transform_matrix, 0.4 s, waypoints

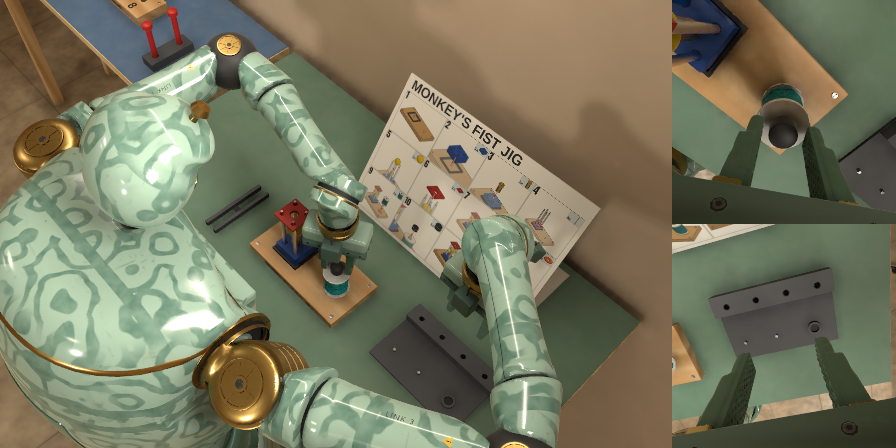R 399 -324 197, -1 1 -100, -2 -100 -1, 52. L 354 -75 104, 0 -1 -100, 50 -87 0, 34. Base. Camera -84 -532 1158, 39 41 -83, 73 -68 1
right matrix: 1.000 -0.017 -0.011 0.399 -0.017 -1.000 0.012 -0.324 -0.012 -0.012 -1.000 0.197; gripper: 0.052
left matrix: 0.868 0.496 -0.004 0.354 0.496 -0.868 -0.005 -0.075 -0.006 0.003 -1.000 0.104; gripper: 0.034
base: 0.000 0.000 0.000

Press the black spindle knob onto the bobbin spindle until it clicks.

right matrix: 1.000 -0.013 -0.009 0.399 -0.013 -1.000 -0.004 -0.324 -0.009 0.004 -1.000 0.198
left matrix: 0.874 0.486 -0.014 0.355 0.486 -0.874 -0.003 -0.059 -0.014 -0.004 -1.000 0.158
